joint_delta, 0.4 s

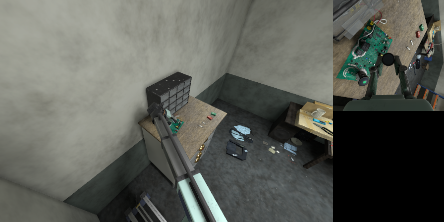R joints -63 88 169 134 -41 -83 16, 534 635 111, 63 -21 -75, 55 -56 61, 28. Torso joints 704. Camera 16 226 809, 54 50 -68, 68 -73 0

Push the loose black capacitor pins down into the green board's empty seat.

R464511516516540393952472
